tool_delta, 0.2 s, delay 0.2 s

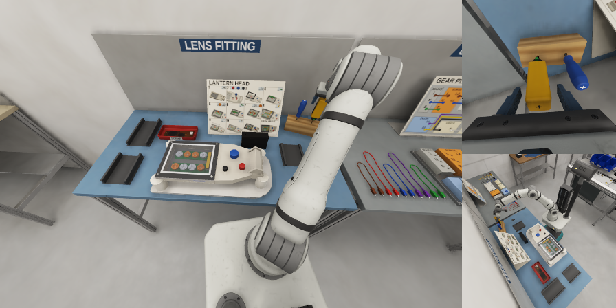R 471 455 707, 15 91 39, -93 0 37, 70. Base. Head -8 51. Camera 641, 0 78 63, 100 0 0

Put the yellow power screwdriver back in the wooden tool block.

R501500408500500499500 B500500500
